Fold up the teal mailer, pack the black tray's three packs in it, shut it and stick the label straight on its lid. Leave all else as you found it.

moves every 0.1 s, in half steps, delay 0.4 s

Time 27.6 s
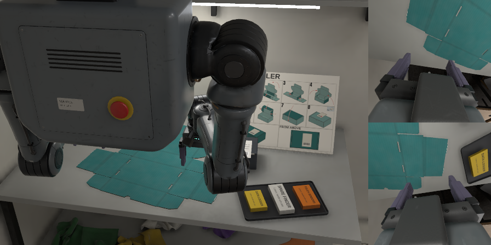C530 R506717558500600500598500480094e522659469 L412709580500600500598500480094e405660490

hold
B503502499
B511506497
B523511495
B534517493
B542522490
B549525488
B554527487
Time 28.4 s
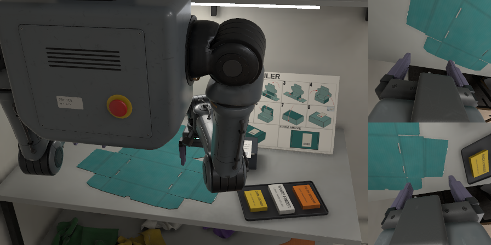C530 R506718561500600500598500480094e521659471 L412710583500600500598500480094e404660492

B556528487
B555528487
B553527488
B548524489
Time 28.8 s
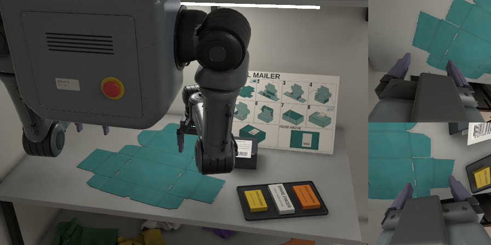C530 R503717581500600500597500477094e516659489 L410709606500600500597500477094e400660513

B541521490
B532517492
B522511495
B511505497
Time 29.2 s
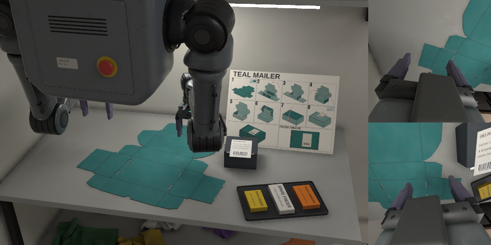C530 R501717606500600500596500473094e511659513 L409709634500600500596500473094e396660542

hold
hold
hold
hold
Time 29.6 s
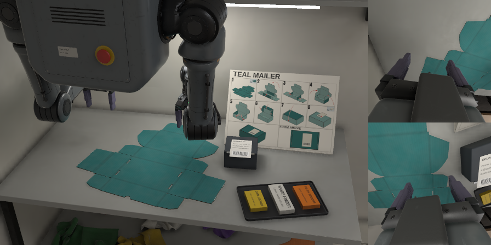C530 R501717619500600500596500471094e508659528 L409709650500600500596500471094e394660560

hold
hold
hold
R500494500 L500494500
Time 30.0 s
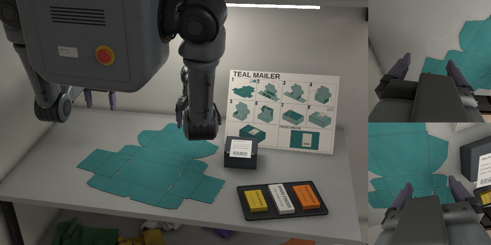C530 R501717619500600500596500471094e508659528 L410709649500600500596500471094e394660560

R500480500e500482500 L500480500e500482500
R500468500e500464500 L500468500e500464500
R499466502e500460500 L499468502e500460500
R500478500e500474500 L500478500e500476500
hold
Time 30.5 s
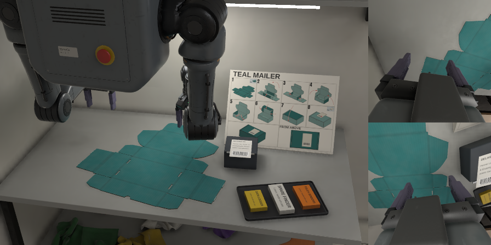C530 R501716619500600500596500471094e508659528 L410708649500600500596500471094e394660560

hold
hold
hold
hold
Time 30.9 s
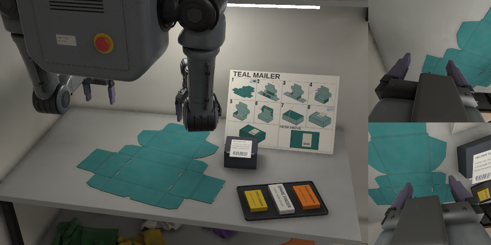C530 R501710619500600500596500471094e508652529 L410702649500600500596500471094e394653560

E495500
E474500
E442500
E409500
E389500
E387500
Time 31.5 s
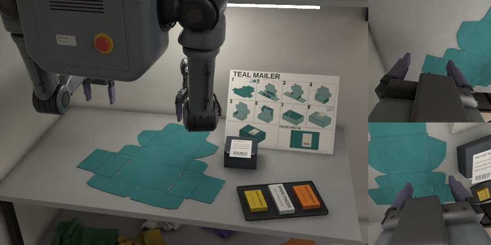C530 R501710619500600500596500471094e508652529 L410702649500600500596500471094e394653560

E404500
E437500
hold
hold
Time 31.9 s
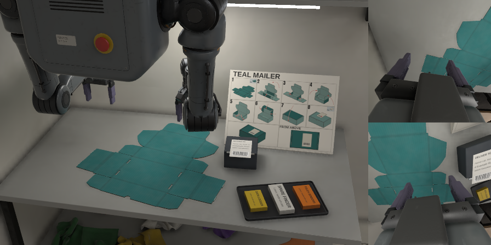C530 R501710619500600500596500471094e508652529 L410702649500600500596500471094e394653560

hold
hold
hold
hold
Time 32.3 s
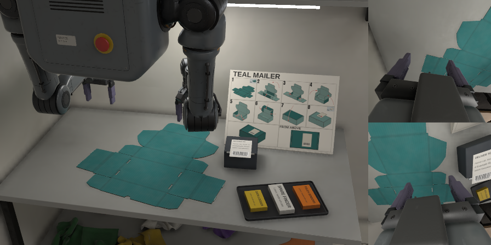C530 R501710619500600500596500471094e508652529 L410702649500600500596500471094e394653560

hold
L505508496
L517530488501504504500
L535560472502510506500
L553582454501512502500
L563588439499514498500e498504465
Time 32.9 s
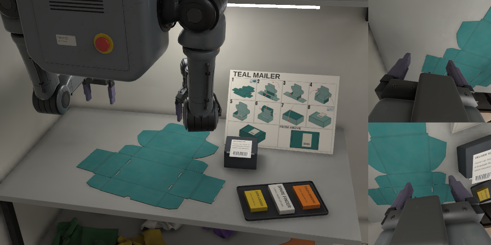C530 R501710619500600500596500471094e508652529 L410702649500600500596500471094e394653560

L558572438499512496500e493504471
L535544456499508496500e494502481
L516518483e501502491
Le503500497
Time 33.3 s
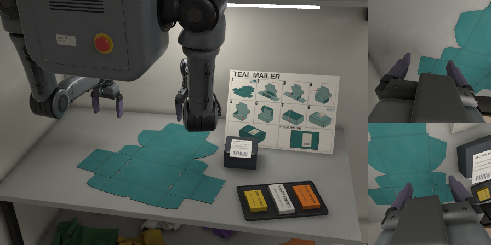C530 R501710619500600500596500471094e508652529 L419717642498600500593502464094e393654556

hold
hold
hold
hold
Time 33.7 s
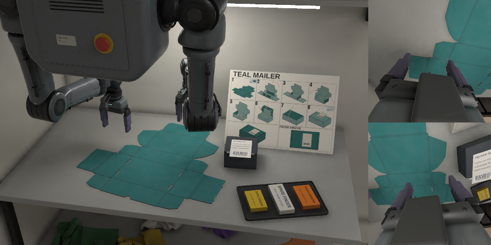C530 R501710619500600500596500471094e508652529 L426725634499600500591501459094e392655552

hold
R505504496
R512512492501502498500
R520518483503504497500
R526524475503506497500e519504480
R530528468501506498500e525504480
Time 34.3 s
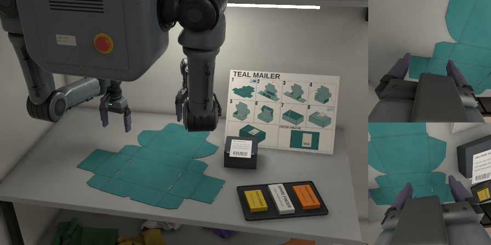C530 R501710619500600500596500471094e508652529 L426725634499600500591501459094e392655552

R534530462501506498500e527504473
R532530455502506499500e526504469
R528530448501508502500e526504469
R527526446499506502500e525502472
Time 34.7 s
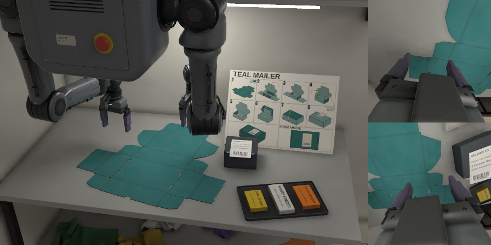C530 R506715614502600502595498467094e511653525 L426725634499600500591501459094e392655552

R523522447497506505500e522500475 L500500500
R519516452497506505500e517498480
R514512462497504503500e512500486
R509508476e508500491
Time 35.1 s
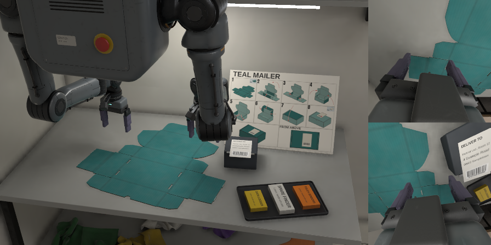C530 R513721604503600502593498462094e517654519 L426725634499600500591500459094e392655552

R503504491498500501500e501500498
R501500498e499500502
hold
hold
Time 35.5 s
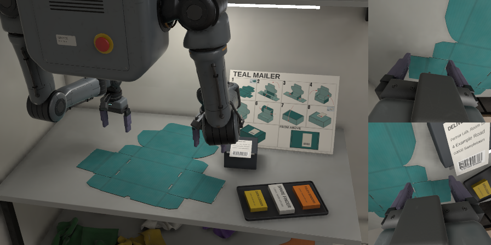C530 R517725594500600501591500459094e521654513 L426725634499600500591501459094e392655552

R498516501500500500460 L500516500499500498460
R498532501500500500460 L500530500499500498460
R502536499500500500460 L499536498500500500460
R502536499 L500536500
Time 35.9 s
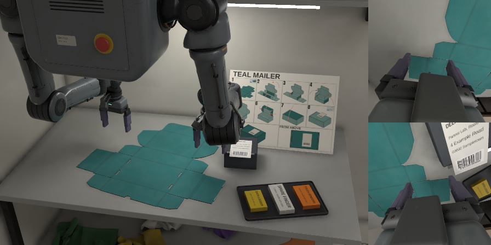C530 R517725594500600500591500459094e522654513 L426725634499600500591501459094e392655552

R499536498501500502460 L500536500502498499460
R500536500500500500460 L500534500501500498460
R500536500500500500460 L499536498499500498460
R500532500500500500460 L500532500500500500463
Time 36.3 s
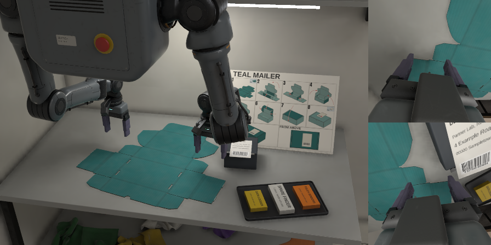C530 R517731594500600500591500459083e527653514 L426731634500600500591500459073e392655553

R500520500500500500468 L500520500
R500506500
hold
hold
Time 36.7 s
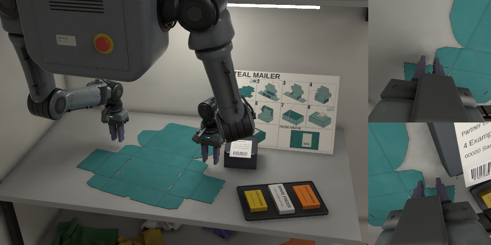C530 R517739594500600499591500460025e531652516 L426739634501600500592499460015e392654556

hold
hold
R500520500 L500520500e495498512
R499536498 L502538499e496496520
R499532498 L500532500
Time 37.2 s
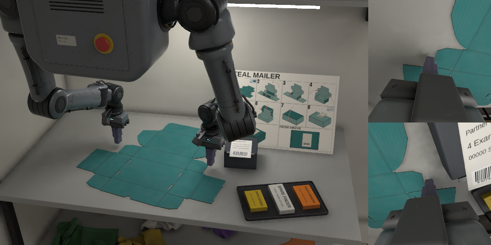C530 R517741594500600500591500460000e531652516 L426741634500600500591500459000e392654557

R500520500 L502520499
R495510504 L506510498
R489502505 L511502496
R483502507 L517502493
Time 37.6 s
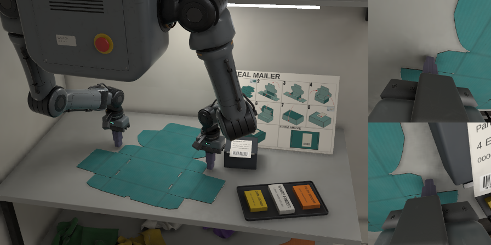C530 R517746593500600499591500460000e532651518 L426746634500600500591500459000e391654559

R485500507 L514500491
R490486503 L510488493
R490472503 L509472495
R485464507 L513464496
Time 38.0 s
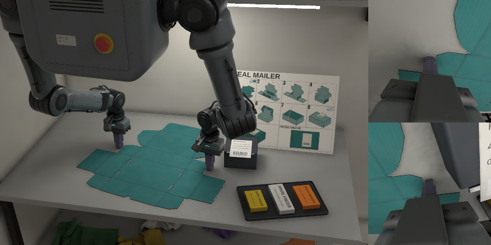C530 R516747594500600499591499459000e532651519 L427747634500600500591500460000e392653560

R481464508 L517464495
R478466511 L522466491
R478474509 L520474492
R500500500 L498502501
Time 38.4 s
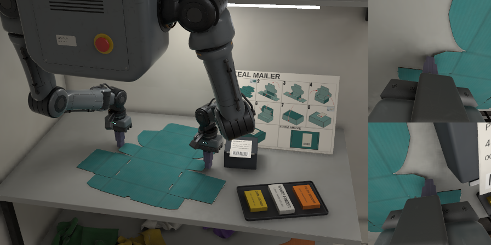C530 R515744594501600499591499459000e531652518 L428744633500600500591500460000e391654558

R522526489 L476528510
R524544489 L474544510
R515546493 L485544507
R500528500 L501528502
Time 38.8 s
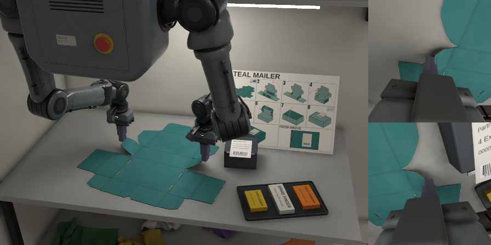C530 R512737596501600499591499459000e528652517 L431737632500600500591500460000e392654556

R489506505 L511506496
R485482507 L515482493
R485466507 L515466493
R478460509e491502497 L522462489
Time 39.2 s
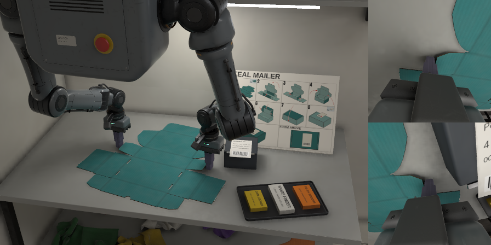C530 R516746594500600499591500460000e531652518 L427746634500600500591500459000e392654559

R472462513 L528464487
R465468515501500502500 L533468484499500498500
R459474517502500506500 L538474482499500496500
R450482522505500509500 L547482477498500492500
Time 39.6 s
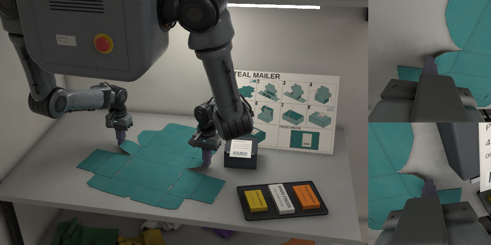C530 R513742595500600499591500459000e530652518 L430742633500600500591500460000e392654558

R446490523505500511500 L554490473494500487500
R446498523506500513500 L557500474493500485500
R444508523507500517500 L556510477493500485500
R450522522507500517500 L549522477493500483500
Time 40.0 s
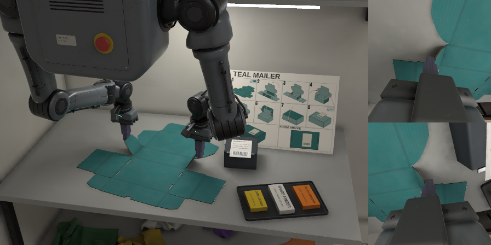C530 R506735599498600500591502459000e525653519 L437735629502600500591498459000e393654554

R456534520507500515500 L542534481493500485500
R467544514505500511500 L533544486495500491500
R476546510 L522546491498500494500
R489530505 L512530492
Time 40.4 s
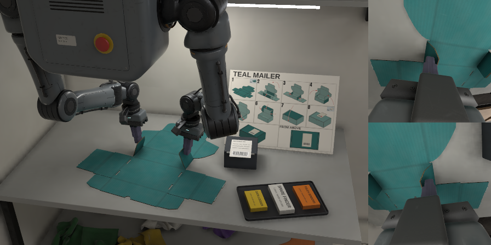C530 R494736604487599505591514460000e521653521 L449736624513599495590486460000e401654551

R498506501 L501506498
R511476495 L490476503501500502500
R522454489499500496500 L478456509502500506500
R536452483495500489500 L464452517503500510500
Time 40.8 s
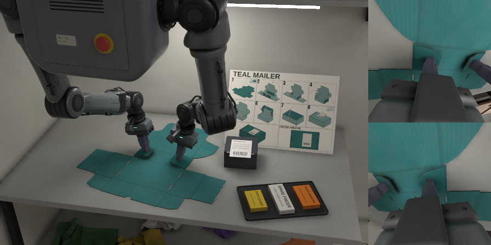C530 R487745607481598508589520460000e519652526 L455745621520598492589479460000e406653553

R548460479493500483500 L452460521507500515500
R556476477493500483500e518500484 L443476526507500517500
R560490469493500483500e524498484 L438490523507500517500
R558502451495500489500 L428502510505500511500
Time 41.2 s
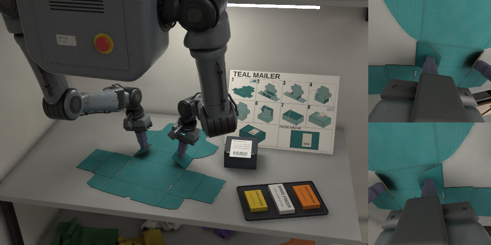C530 R490738605483598507590518460000e520653524 L452739622517598493590482460000e405654551

R548510431496500495500 L417510490502500506500
R544516419 L412516479
R546514423499500498500 L413514483501500502500
R547512427499500498500 L414512487
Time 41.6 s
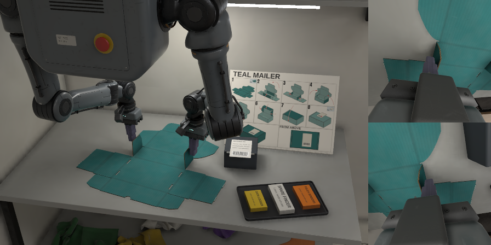C530 R503734599495600503591505460000e523653519 L440734628505600499591495459000e397654552

R546514425 L414512485501500502500
R546514425499500498500 L413512483501500504500
R546512425499500496500 L413514483
R544512424e539474444 L414514485501500502500
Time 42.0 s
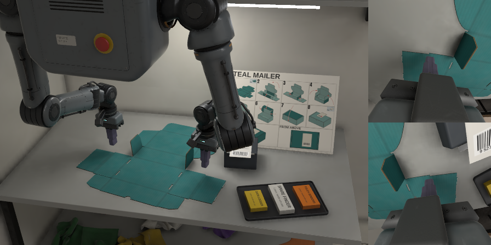C530 R513737582497600501591503460000e529652505 L420737624503600499591497459000e389655545

R542512431498500499500e539472450 L420512485
R527508458 L453506489501500502500
L485502498
R501500502
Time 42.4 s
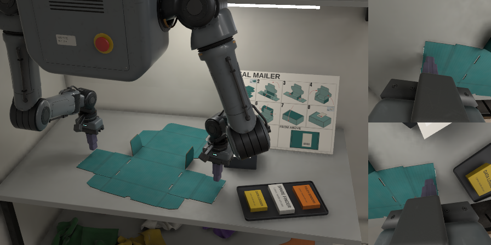C530 R523739566499600501591501459000e537649491 L401740620502600500591498459000e384654538

hold
L501500498
hold
R500510500 L499510498
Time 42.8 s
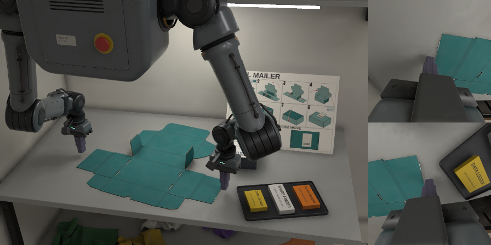C530 R527741558499600500591501459000e542645484 L392741619501600500591499459000e381654536

R502530499 L501530496
R501536498 L501536496
R502526499 L499526498
R496514501 L504514499
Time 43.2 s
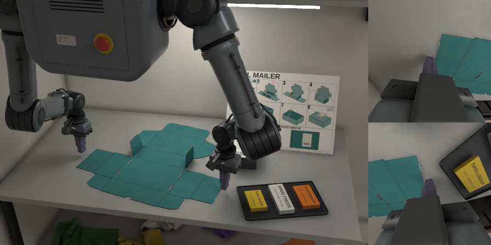C530 R527741558499600500591500459000e542645484 L392741618501600500591499459000e381654536

R491506505 L510506497
R487502506 L515502495
R481502508 L519502492
R485492507 L515492493
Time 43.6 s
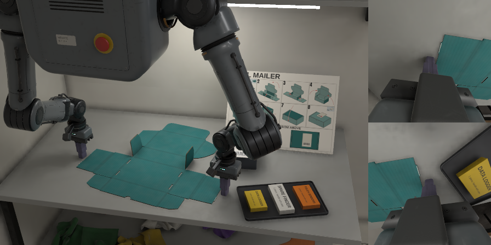C530 R528747558499600499591500459000e542645486 L392747618500600500591499459000e379654538

R487474504 L511474495
R485456507 L515456493
R480446508 L522448489
R470444511 L528446487499500498500
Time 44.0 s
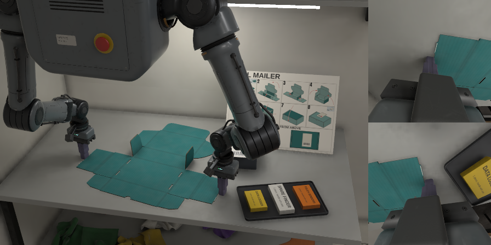C530 R525747559500600499591500459000e542646487 L395747617500600500591500459000e379654537

R465446515502500501500 L533448486
R461450516 L539450484
R458456519 L544454480
R478480511 L522480489
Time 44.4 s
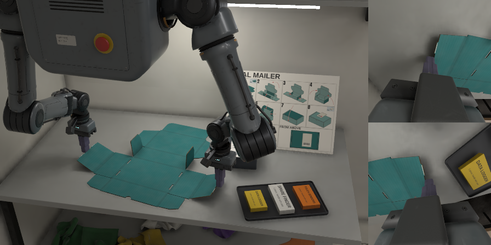C530 R523737560500600499591499459000e539646485 L397737616500600500592500460000e381654533

R519514492 L481516508
R548540479 L454542520
R556552477 L451550523
R531542465 L452540500
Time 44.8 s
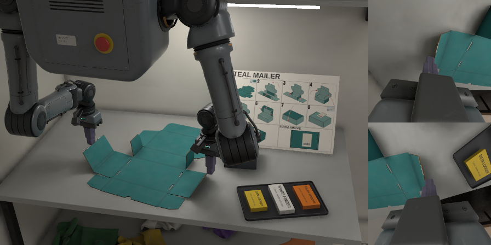C530 R515727563500600500591500459000e530649484 L405727612500600500591500460000e384653528

R496520440e534472460 L456520459
R471506419 L460508424
R467504414 L464504415
R463504426 L470504421
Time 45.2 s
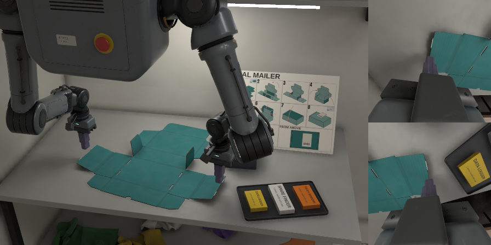C530 R524736559500600500591500459000e537646483 L396736616501600500591499460000e383654532

R453504437 L483504424
R440506462 L511506432
R429508499 L546508446
R421508530 L570510462
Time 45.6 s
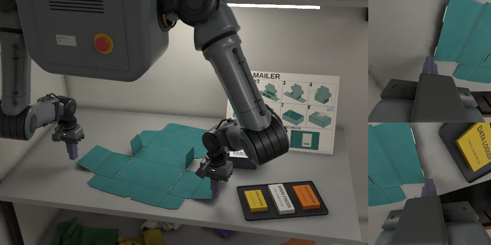C530 R519738542500600500591500459000e544639473 L387738600501600500591499460000e381651520

R421510537 L578510468
R439508527 L561508473
R472502513 L529502485
hold
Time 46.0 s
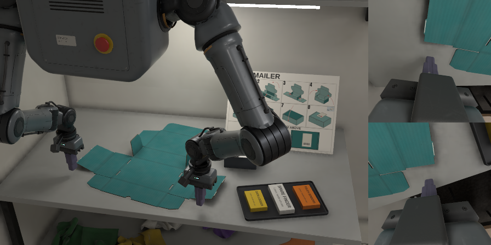C530 R505740537500600500591500459000e544638469 L393740587501600500591499460000e376646508

hold
hold
hold
R502520499e504504513 L502520499
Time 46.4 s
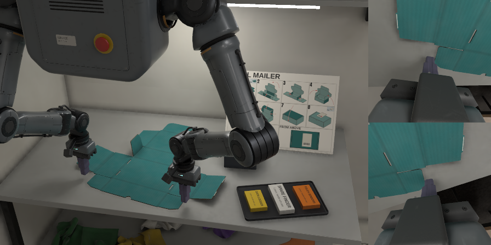C530 R494741542500600500591500459000e538643476 L403741582500600500592500460000e372645508

R502538499 L502538499
R502534501 L501534504
R498520501 L501520502
R494508502 L505510496
R491502505 L511502495
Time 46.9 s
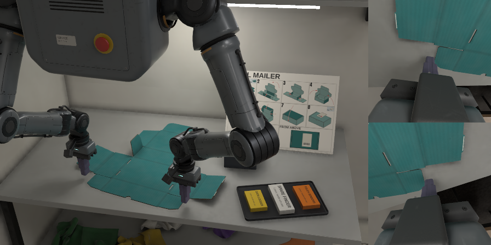C530 R494742542500600500591500459000e539643477 L403742582500600500592499460000e372645509

R487502506 L513502494
R489500505 L515500493
R490486503 L513486494
R492470502 L513472494
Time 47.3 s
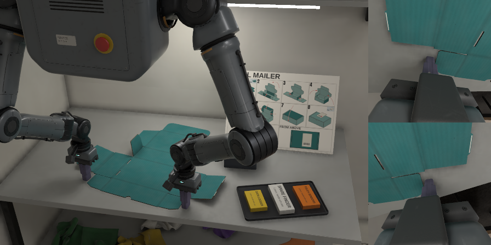C530 R494747542500600500591500459000e538645479 L404747582500600500592500460000e372646511

R487464504 L515464493
R481464508 L517464493
R478466509 L520468492
R478474509 L519476492
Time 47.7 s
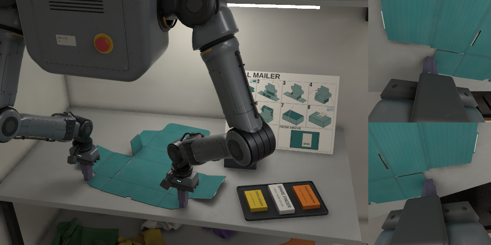C530 R493746543501600500591499459000e537645480 L405746581500600500592500460000e371646511

R500500500 L500500500
R522526491 L478528509
R526544488 L476544511
R515546493 L485544507
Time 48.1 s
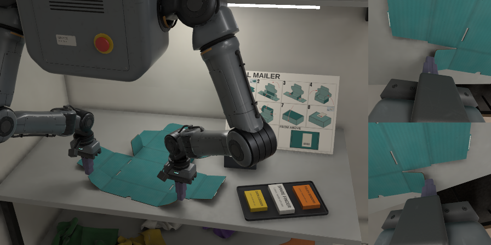C530 R491739544501600500591499459000e537644478 L408739580499600500591501460000e370644508

R499528502 L498528501
R487506506 L509508495
R485482505 L515484493
R485466507 L515466493
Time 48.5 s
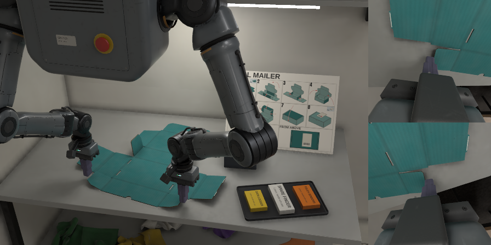C530 R493743542500600500591500459000e538644477 L405743581500600500591499460000e372645509

R480460508 L522460489
R472462513 L528462487
R467468514501500502500 L535468485499500498500
R459474517501500504500 L541474483499500496500
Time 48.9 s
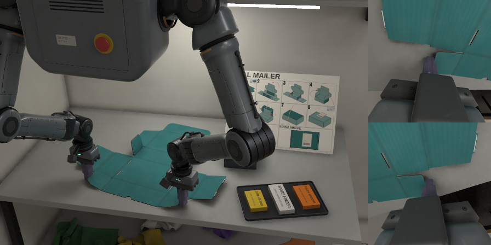C530 R492745543500600500591500459000e537645479 L406745581500600500592500460000e372645510

R450482522505500509500e483510514 L550482478497498490500
R445488525506500513500e481510512 L553488475496498487500
R447496525506500513500 L557498474493500485500
R444508523507500515500 L556510477493500485500
